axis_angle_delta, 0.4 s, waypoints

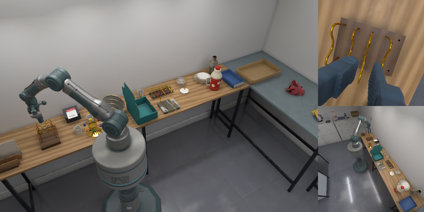R 304 587 1006, 1 -2 -100, -92 -40 0, 20. Base. Camera -983 -197 2283, 73 -4 -68, -7 -100 -1

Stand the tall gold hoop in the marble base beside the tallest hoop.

position: -0.2 0.5 -1.4; rotation: 0.49 0.58 0.65 1.2
base: 0.0 0.0 0.0
